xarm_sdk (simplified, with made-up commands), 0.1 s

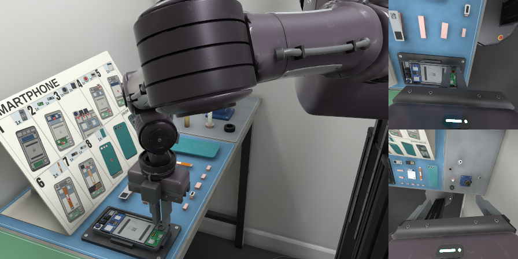R 365 -276 379, 0 0 -100, 0 -100 0, 110. L 393 211 42, 0 0 -100, -98 19 0, 11. Base. Camera 234 730 548, 15 -86 -48, -99 -17 -1
right.set_servo_cartesian([364.5, -276.1, 378.8, -179.9, 0.1, 0.0])
right.set_gripper_position(850)
left.set_servo_cartesian([393.4, 210.6, 42.1, -179.8, 0.2, -101.2])
left.set_gripper_position(84)
base.move(0.0, 0.0, 0.0)

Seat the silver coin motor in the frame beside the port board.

right.set_servo_cartesian([364.4, -275.9, 378.8, -179.9, 0.2, 0.0])
left.set_servo_cartesian([393.1, 211.3, 39.5, -179.9, 0.2, -101.7])
left.set_gripper_position(65)
